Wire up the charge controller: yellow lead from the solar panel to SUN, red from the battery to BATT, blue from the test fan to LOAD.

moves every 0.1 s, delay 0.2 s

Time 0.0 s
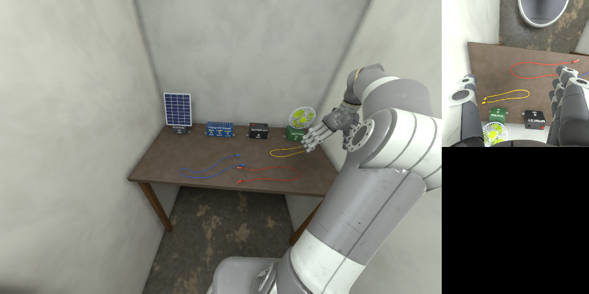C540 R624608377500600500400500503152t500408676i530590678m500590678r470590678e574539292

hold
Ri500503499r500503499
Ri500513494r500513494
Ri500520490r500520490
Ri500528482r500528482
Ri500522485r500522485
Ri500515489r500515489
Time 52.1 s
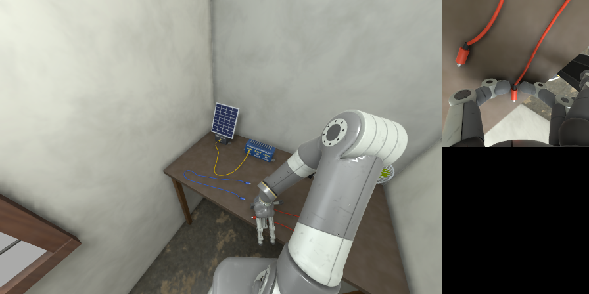C540 R558708341500600500509500400016t500479658i530625657m500518660r470625657e574547308

Rt500504500m500495500
Rt500504500m500495500
Rt500504500m500495500
Rt500504500m500495500
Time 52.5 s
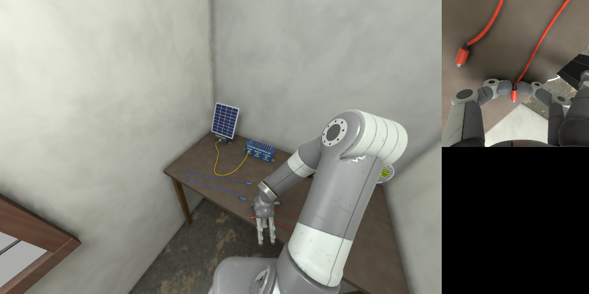C540 R558708341500600500509500400007t500482658i530625657m500512660r470625657e574547308

Rt500499500m500494500
Rt500501499m500497498
Rt500504497i500497503m500494496r500497503
R500499501i500495504m500494496r500495504
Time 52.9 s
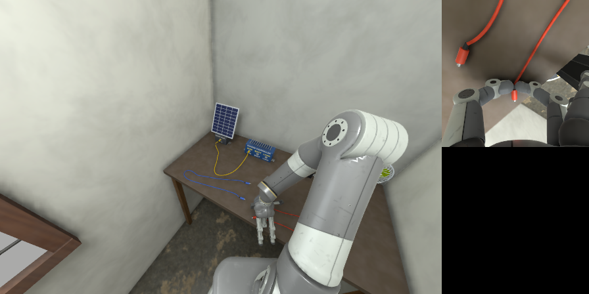C540 R558708341500600500509500400002t500484659i530625657m500509661r470625657e574547308

R502489501500501500500t500505498i500495505r500495505
R506479504500505500500i500496504r500496504
R518476512500516500500i500497502r500497502
R531478522500527500500i500499500r500499500
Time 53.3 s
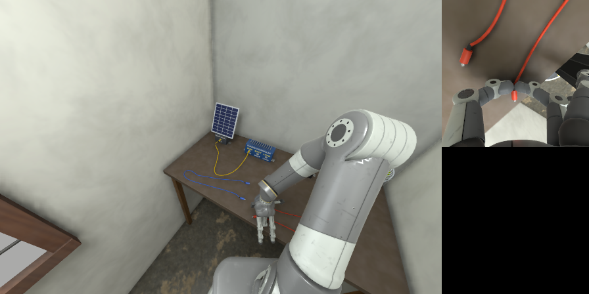C540 R558704341500600500507500400001t500485658i530621661m500509660r470621661e574546306

R538481528500532501500i500501499r500501499
R539484528500534501500i500505496r500505496
R539486527500534500500
R538488527500534500500
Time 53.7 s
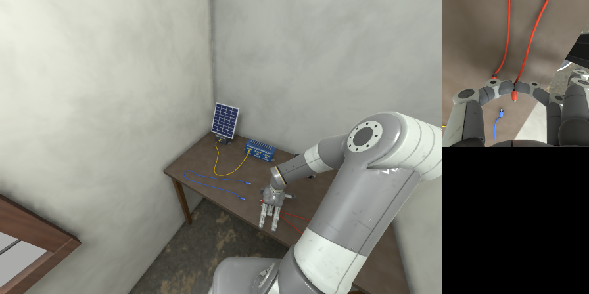C540 R572695351499600500466500406001t500485658i530615665m500509660r470615665e579543298

R539490528500534500500
R539493527501534500500
R538496527501534500500
R538498527501534499500
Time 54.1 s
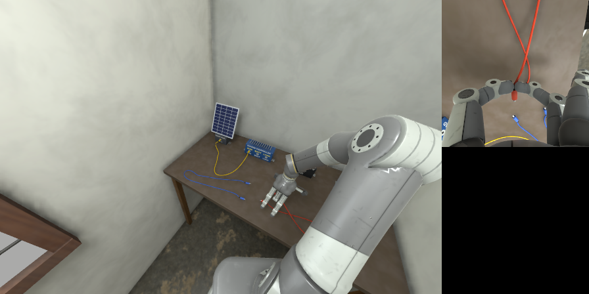C540 R589690363498600500423499436001t500485658i530619662m500509660r470619662e583545299

R539501528501534499500
R539504528501534500500
R540506527502534499500
R539508527502533499500
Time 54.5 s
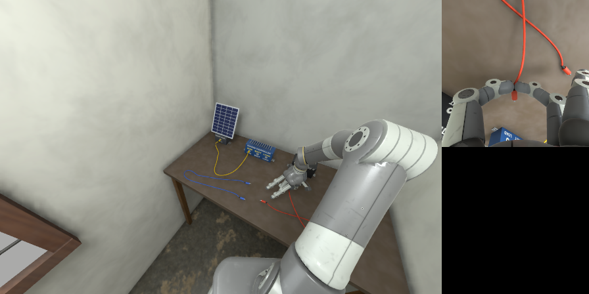C540 R606690376499600502401499485001t500485658i530619662m500509660r470619662e587551305

R539509529502533499500
R537511529502531499500
R530514525501523499500
R522515521501514499500
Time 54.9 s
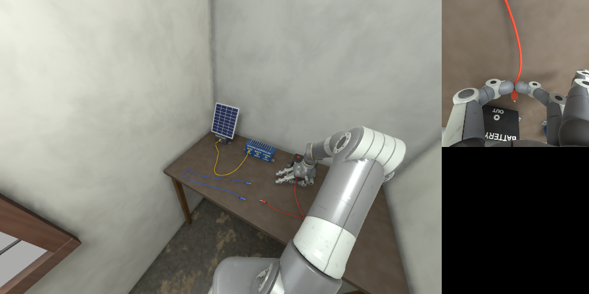C540 R624693388501600504407499536001t500485658i530619662m500509660r470619662e591561314

R513512514501506499500
R505508508
R501504503
hold
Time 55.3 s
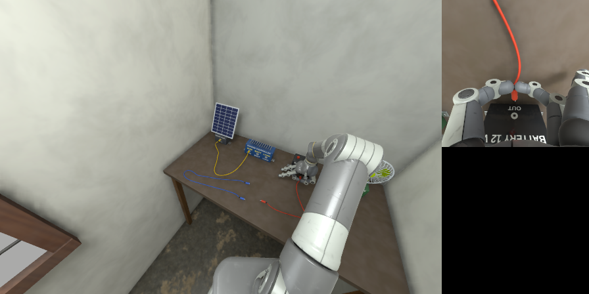C540 R632699396502600504415500553001t500485658i530619662m500509660r470619662e594572322

hold
hold
R504499507
R508499514
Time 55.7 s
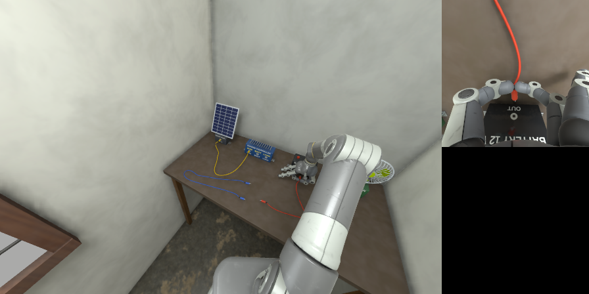C540 R632700397502600504415500553001t500485658i530619662m500509660r470619662e594573323

R510500517
R511499517
R509499514
R507499510
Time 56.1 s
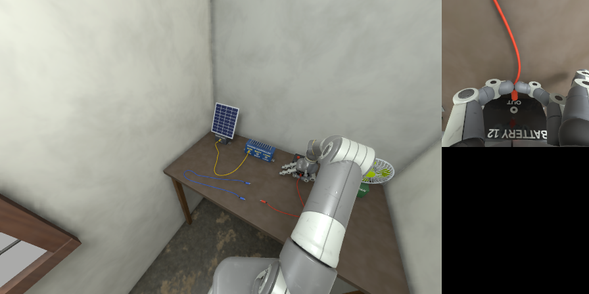C540 R636699403502600504415500553001t500485658i530619662m500509660r470619662e595577325

R504500507
R502501505
R501502503
R502502503
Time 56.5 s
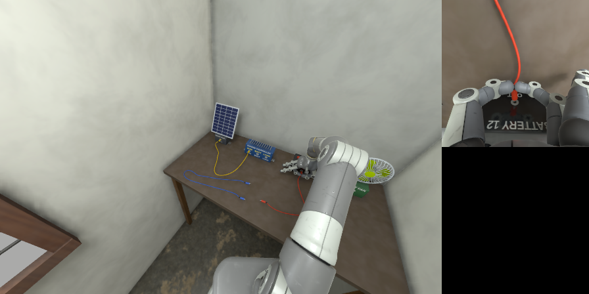C540 R639699407502600504415500553001t500485658i530619662m500509660r470619662e596582328

hold
R501500502
R501499503
R501499503
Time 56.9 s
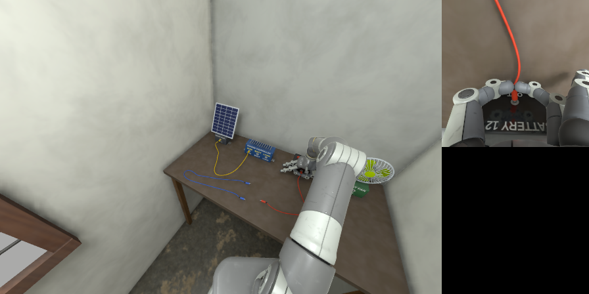C540 R639700408502600504415500553001t500485658i530619662m500509660r470619662e596584329

R500499503501500499500i500501499r500501499
R499498503
R499498504503500498500
R500498505505500497500
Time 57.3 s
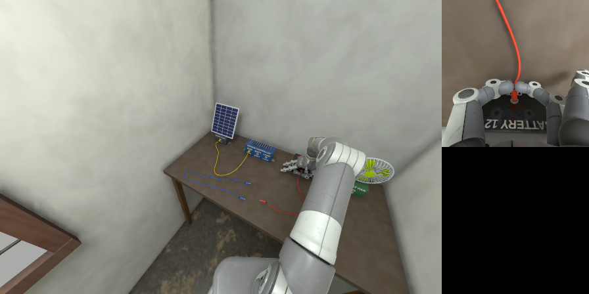C540 R639700409503600505415500553001t500485658i530618663m500509660r470618663e596584329

R502498506508500495500r500503497
R504498507510500494500
R505497509507500495500m500493496
R506497510t500505497m500492496r500504497
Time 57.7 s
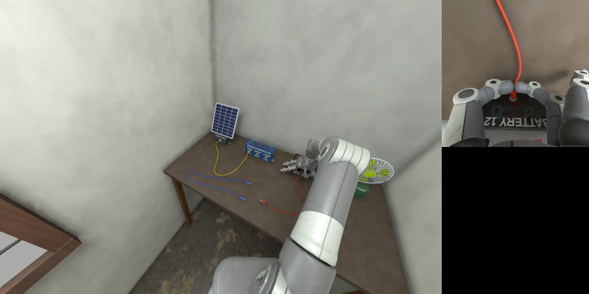C540 R639700410508599513415500553001t500485658i530617664m500509660r470616664e595580327

R506498509t500506497i500502498m500491495r500504497
R505497509
hold
Rt500507496i500502498m500489494r500500499
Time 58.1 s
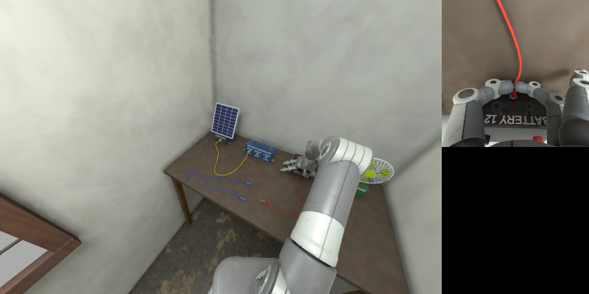C540 R640700412511598517415500553001t500485658i530616664m500509660r470618663e595578327

hold
Rt500508496m500488493r500499501
R505497508i500504497m500487492r500494504
R503498506t500509495i500504497r500493505
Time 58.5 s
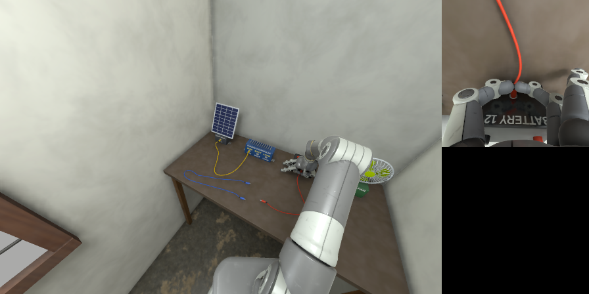C540 R640700412511598517415500553001t500485658i530613667m500509660r470617663e595578327

R502499503i500505496m500486492r500496503
R501499502501499500500t500506496i500505496m500492494r500503498
R501499501t500502498i500505496m500499497r500509493
Rt500494500i500505496m500510499r500511491
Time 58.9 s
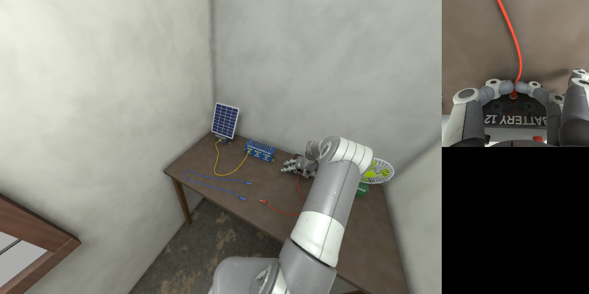C540 R640700411511598518415500553000t500485658i530615666m500509660r470613666e595578326

Rt500493501i500505496m500511500
R500499502t500492501i500505496m500512501
Rt500494500i500505496m500505501
Rt500498499i500505496m500501500
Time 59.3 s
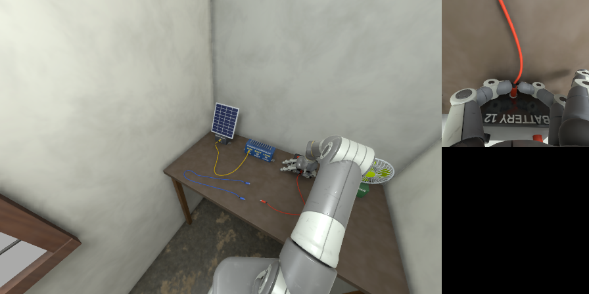C540 R640699411511598518415500553014t500480658i530619662m500517660r470623658e595577325

R499498498t500498500m500501500
R495489492500499500500t500499500
R489479486499497500500
R479477478497488501500i500502498m500501500
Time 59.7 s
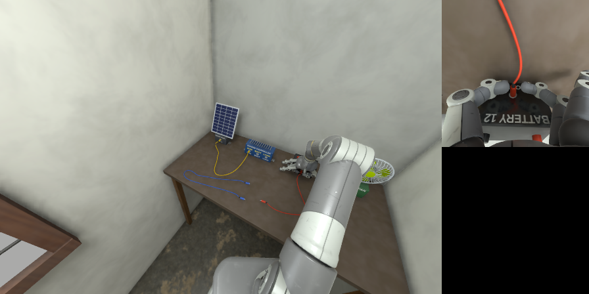C540 R640699411511598518415500552021t500477658i530623658m500521660r470624657e595577325

R469481473496479502500
R465485471494474502500
R463488471493472502500i500503497
R461491472493471502500
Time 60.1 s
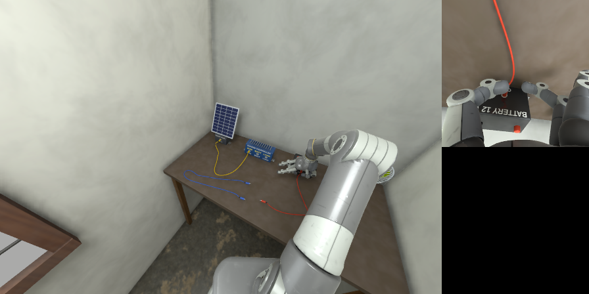C540 R629690400506599516405501532022t500476658i530623659m500522660r470624657e593565317

R460494471493470501500
R460498470494469500500
R460501470495469500500
R460504471496470500500
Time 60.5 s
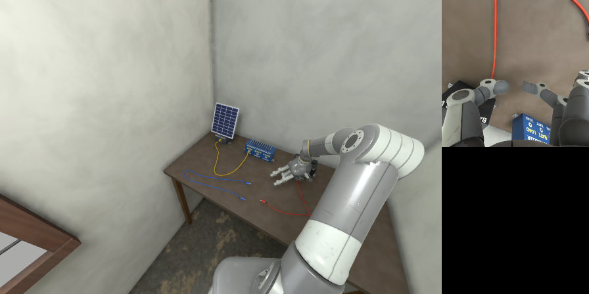C540 R612686387500600508401501487023t500476658i530623659m500522660r470624657e590556309

R461506471497470499500
R461510471497470499500
R461512471498470500500
R462514472498471500500
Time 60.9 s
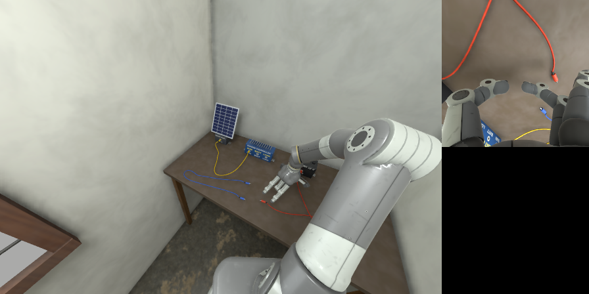C540 R595688374500600503418501443023t500476658i530622659m500522660r470624657e586550304

R464515474499473499500
R469517483499480500500
R477518491499488500500
R487515498499494500500
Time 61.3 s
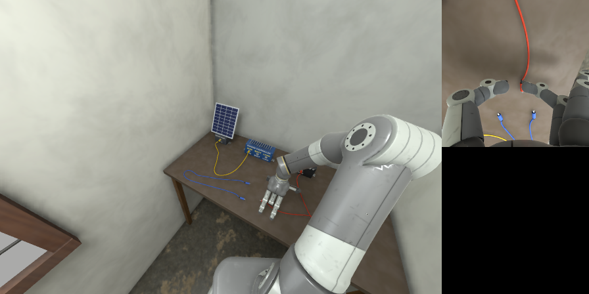C540 R578695362501600501449501414023t500476658i530622659m500522660r470624657e582547302

R494510501
hold
R500501500
R500500500
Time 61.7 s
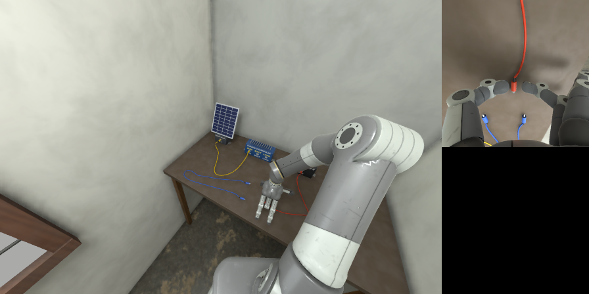C540 R573701361501600500456500410023t500476658i530622659m500522660r470624657e581549307

hold
R500501500
R500507501500499500500
R500512501501498500500
R500514501
R500512501500499500500i500502498m500499500
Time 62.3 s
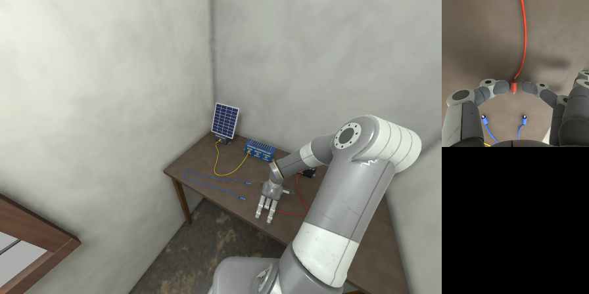C540 R573702362500600500457500410023t500476658i530622659m500522660r470624657e582550308

R500509500t500502499i500501499m500496498r500499501
R500506500t500503500i500502498m500496500r500501500
Rt500505500i500503497m500495500
Rm500496501
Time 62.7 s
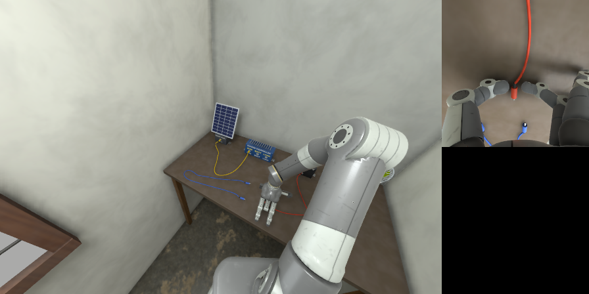C540 R573707362500600500458500409022t500476658i530622660m500521660r470624657e582553312

Rt500504500m500495500
Rt500503500m500495500
Rt500503500m500495500
Rt500504500m500495500
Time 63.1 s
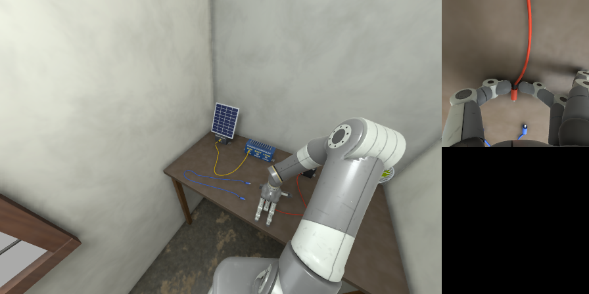C540 R573708362500600500458500409012t500481658i530621660m500516660r470624658e582554312

Rt500504500m500495500
Rt500504500m500495500
Rt500499500m500495500
Rt500507496i500502498m500489493r500499501
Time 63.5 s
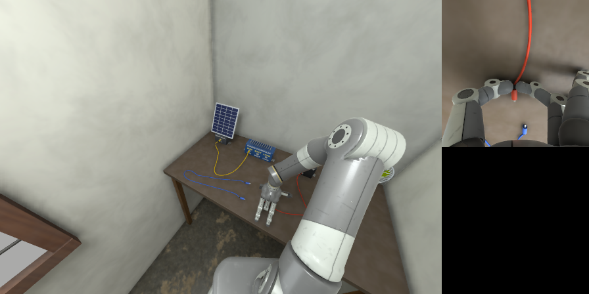C540 R573708362500600500458500409003t500484658i530621660m500511660r470624658e582554312

Rt500514491i500499501m500478485r500496504
R500499501t500518489i500495504m500475481r500492506
R500489503500501501500t500514492i500494505m500479486r500491507
R500479507500505501500t500512494i500494505m500482489r500492506
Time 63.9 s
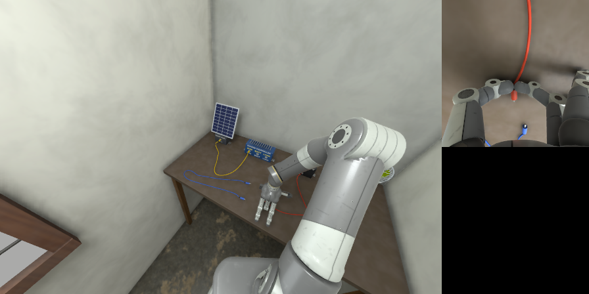C540 R573708362500600500458500409000t500485658i530620661m500508660r470623659e582554312

R500476523498515501500t500509495m500485492r500492505
R498478540497525502500t500507496i500499500m500489494
R497482550496530504500t500505497i500502499m500492495r500497502
R497485551496532505500t500504498m500494497r500503498
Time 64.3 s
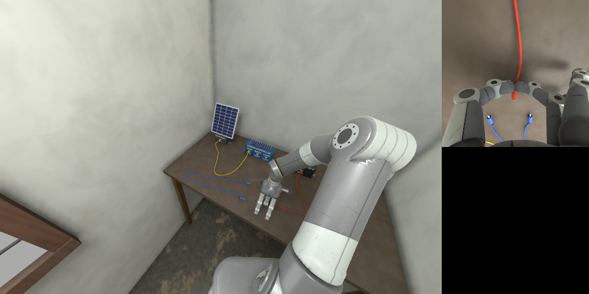C540 R573700367499600499448499414000t500486658i530614666m500508660r470612667e582552310

R498487551496533506500i500500499r500505497
R498490551496533509500i500500499r500505496
R498495551497531513500i500501499r500505497
R499499549498530515500i500503498
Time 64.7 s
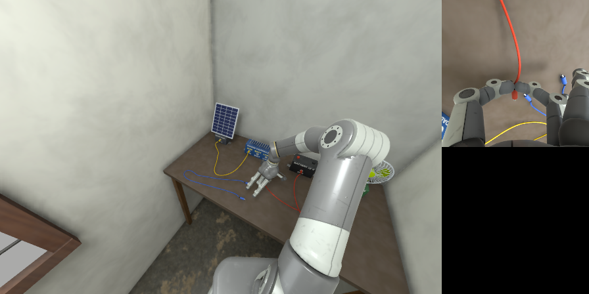C540 R571693389490599495415489449000t500486658i530615665m500508661r470611667e582559318

R500502546500530518500r500502498
R499504544502529520500r500501499
R499506543504528521500
R499508542507527521500
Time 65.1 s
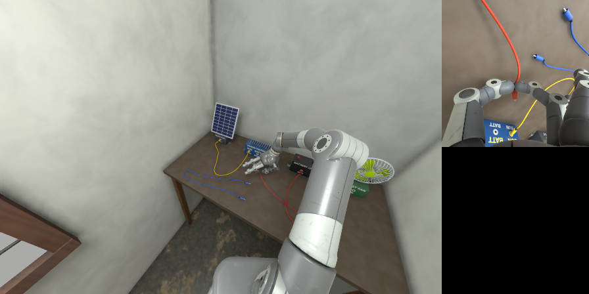C540 R570692411467594500406467495000t500486658i530617663m500508661r470616664e589574327

R500509543510527521500e528531496
R500509542511527519500e527531495
R500511538509520514500
R500512532507513508500
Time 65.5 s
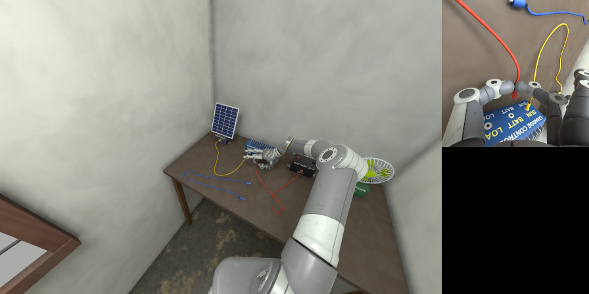C540 R568694431444579526426438527000t500486658i530617663m500508661r470618663e600589329

R500509522504507503500
R499505511502502501500
R499503504
hold
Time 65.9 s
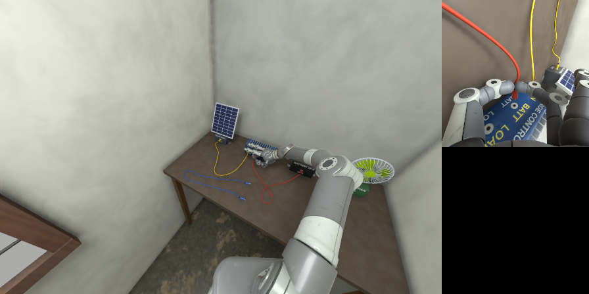C540 R568698445441567544443426536000t500486658i530617663m500508661r470618663e604601330

hold
hold
R505499505
R509499509
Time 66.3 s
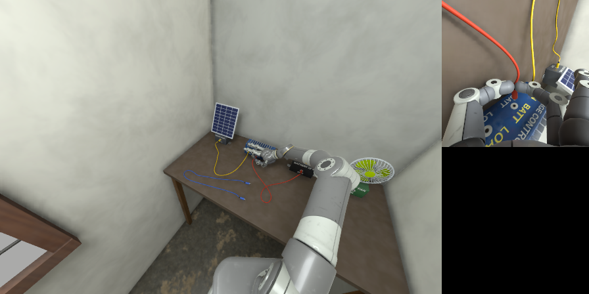C540 R568699446440567545443426535000t500486658i530617663m500508661r470618663e604602331

R506500508
R502501505
R500501503
R501501503
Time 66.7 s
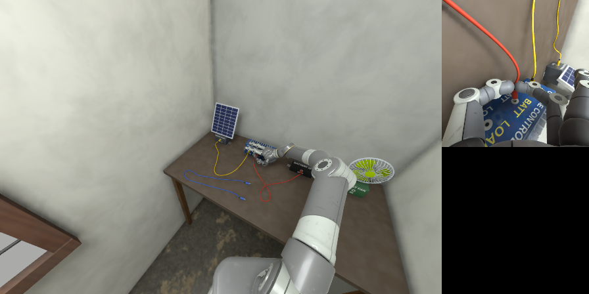C540 R570699449440567545443426535000t500486658i530617663m500508661r470618663e603605332

R501500503
R501500502
R502499502
R502499503
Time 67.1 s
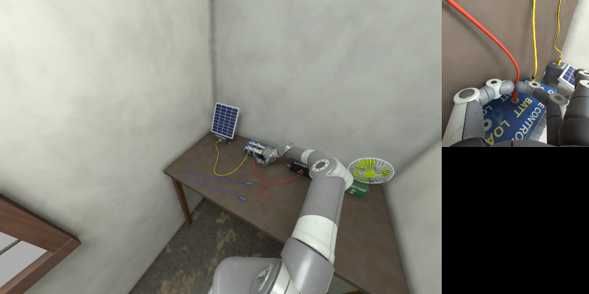C540 R571699450440567545443426535000t500486658i530617663m500508661r470618663e602606333

R501498504501501499500
R501497505503503498500m500493496r500499501
R503497506504505498500t500505497i500499501m500492496r500498502
R506497507504505497500
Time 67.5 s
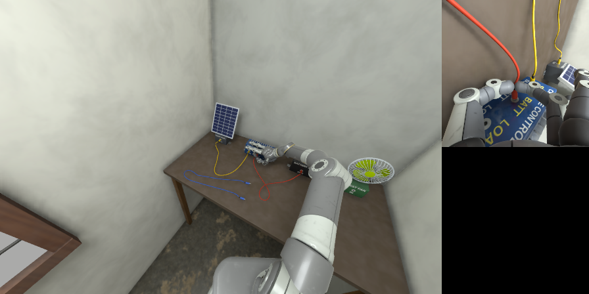C540 R571699451441567545443426535000t500485659i530617663m500508661r470618663e602606334

R508497508503504498500t500506497i500498501r500499500
R510497509i500498501m500491495r500502498
R509498508
R509498509t500508496i500499501m500489494r500504497
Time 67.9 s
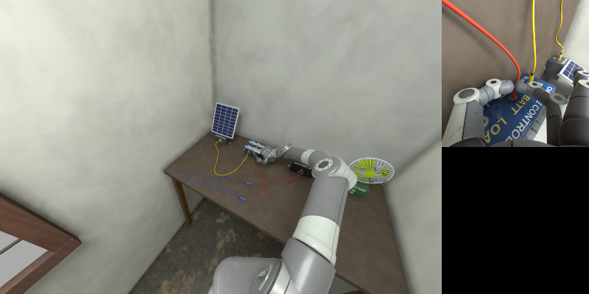C540 R571699453446566552444426536000t500485659i530616664m500508661r470616664e604604332

hold
Rt500507496i500498501m500491495
Rt500505497i500500501m500494496
Ri500502499r500502498
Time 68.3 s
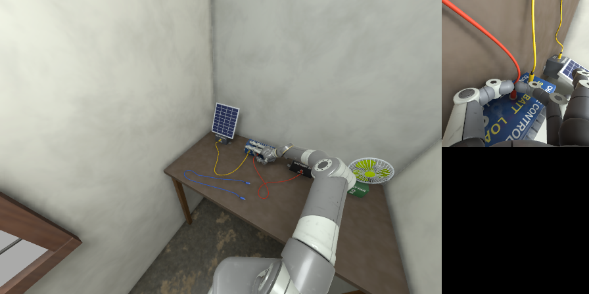C540 R572699454445566552444425536000t500485659i530614665m500508661r470616664e604605333

R509498508
R506498506i500504496m500494497r500502498
R503498503i500505496r500505496
R502499502501500499500t500502498i500505496m500497498r500504497
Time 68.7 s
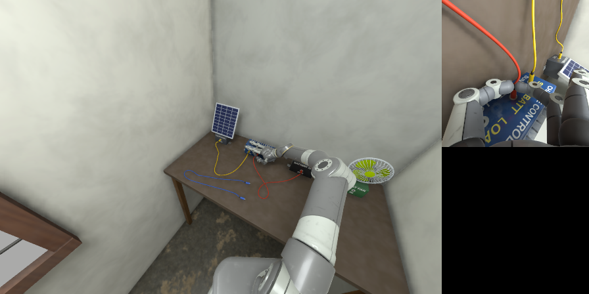C540 R572699454445566552444425536001t500485659i530614666m500509660r470617664e604604333

R501499501t500501499i500505496m500502499r500505496
Rt500494500i500505496m500510500r500505496
Rt500493500m500511500r500505495
R500499501t500493500i500505496m500510500
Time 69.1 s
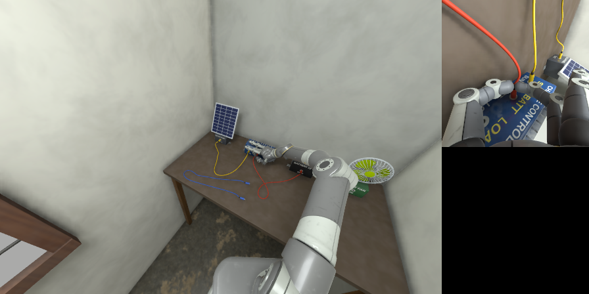C540 R571699453446566552443426535002t500484659i530615665m500509660r470620662e604603332

Rt500496499i500505496m500504500r500504496
Rt500499499i500505496r500503497
R500499498t500498499i500505495m500502500r500503497
R503491487499501499500t500498500
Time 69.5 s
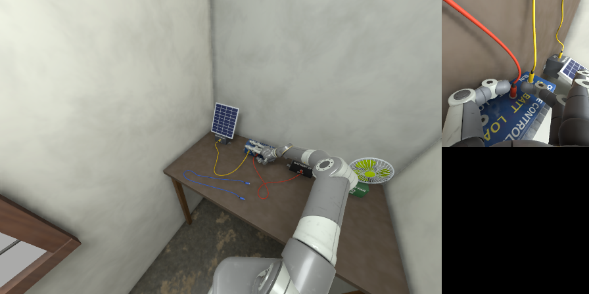C540 R571699453446566553443426535019t500478658i530620662m500520660r470620661e604603331

R504483475497503496500r500503497
R497483470492508492500r500503497e488447487
R487488470486512488500r500506495e466440496
R483491473484514486500e447440502
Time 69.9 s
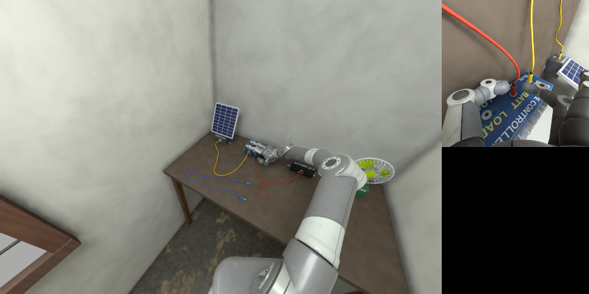C540 R572695448449568553442428538022t500476658i530624657m500522660r470619662e605595327

R483492475483515487500e436449507
R483492476482515489500e433462508
R482493475481517490500e434472507
R479496472480520491500e440481506
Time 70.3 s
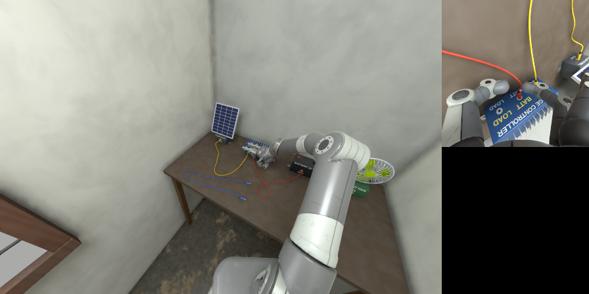C540 R567691435473586544442449563023t500476658i530625657m500522660r470623658e586571327

R476497469479523492500e448488505
R473501464481527494500e453491504
R471506460483530497500e457493501
R469510458487530499500
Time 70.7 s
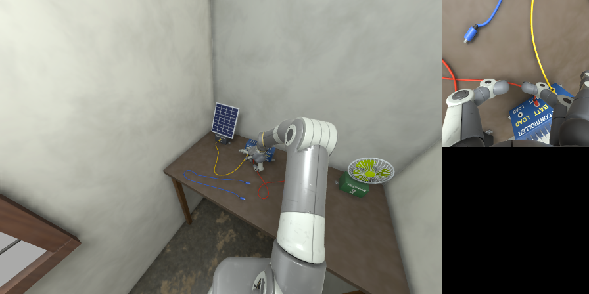C540 R558689422494597522461477589023t500476658i530625657m500522660r470624657e562561329

R472514459491529500500
R483518468494522501500
R493519479496514501500
R500516490498507500500
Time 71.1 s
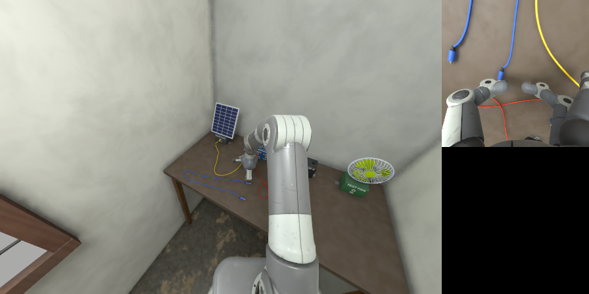C540 R546694404501600504504496600023t500476658i530625657m500522660r470624657e546558328

R504510497499502500500
R502505499
hold
hold
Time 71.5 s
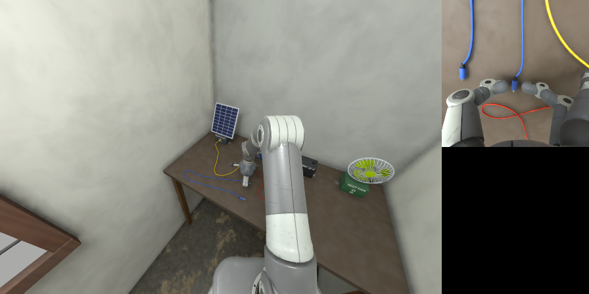C540 R545700398501600500518500598023t500476658i530625657m500522660r470624657e544560329

R500501500
R500506501500503500500
R499512502500505500500
R499514502500505500500
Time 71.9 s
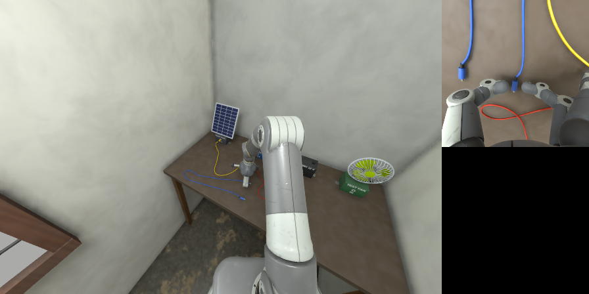C540 R545701398500600500518500598023t500476658i530625657m500522660r470624657e544560330

R499512501500503500500
R500509500t500502499i500499502m500496498r500499500
R500506500t500504500i500500501m500497500r500500499
Rt500505500m500495500r500501499
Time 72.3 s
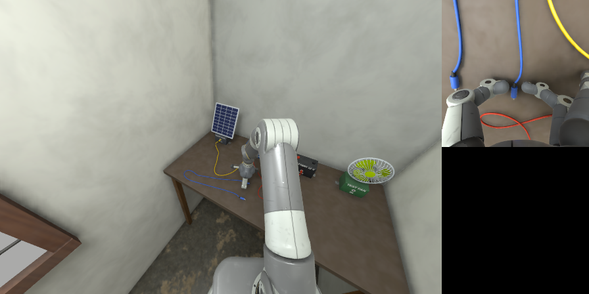C540 R545707398500600500524500597023t500476658i530625657m500522660r470624657e543564332

Rm500496501
Rt500503500m500496500
Rt500503500m500495500
Rt500503500i500502498m500495500
